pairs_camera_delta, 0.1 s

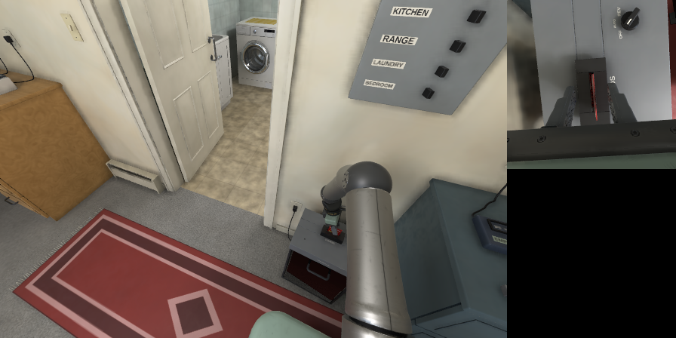R 383 274 943, 32 78 53, -47 62 -63, 40. Base. Head 25 45. Camera 1423, 0 -71 -71

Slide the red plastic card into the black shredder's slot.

position x=-3 y=-7 z=-4 | base forward=+0 left=+0 turn_left=+0.0
